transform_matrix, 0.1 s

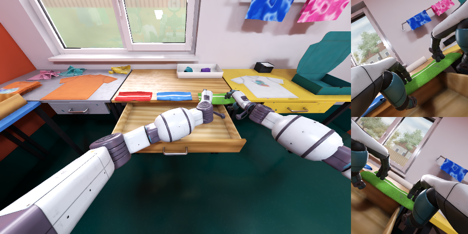R 938 -367 755, 67 12 -74, 72 13 68, 50, tips 21 22 153, 30 93 154, 6 93 154. L 945 -207 755, 66 -10 -74, -73 13 -67, 51, tips 21 -22 153, 30 -93 155, 6 -93 154. Base. Head 0 42. Camera 265 0 1221, 74 0 -67, 0 -100 0
right matrix: -0.171 0.725 0.667 0.938 0.985 0.125 0.116 -0.367 0.001 0.677 -0.736 0.755; gripper: 0.050; thumb: 0.021 0.022 0.153; index: 0.030 0.093 0.154; middle: 0.006 0.093 0.154
left matrix: -0.166 -0.729 0.664 0.945 -0.986 0.131 -0.103 -0.207 -0.012 -0.672 -0.741 0.755; gripper: 0.051; thumb: 0.021 -0.022 0.153; index: 0.030 -0.093 0.155; middle: 0.006 -0.093 0.154
base: 0.000 0.000 0.000
head: 0.001 0.732

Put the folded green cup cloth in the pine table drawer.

right matrix: -0.171 0.731 0.661 0.943 0.985 0.125 0.116 -0.367 0.002 0.671 -0.741 0.757; gripper: 0.058; thumb: 0.021 0.018 0.153; index: 0.031 0.097 0.155; middle: 0.006 0.096 0.154
left matrix: -0.166 -0.735 0.658 0.949 -0.986 0.131 -0.103 -0.207 -0.011 -0.665 -0.746 0.757; gripper: 0.058; thumb: 0.021 -0.019 0.153; index: 0.030 -0.097 0.155; middle: 0.005 -0.097 0.154
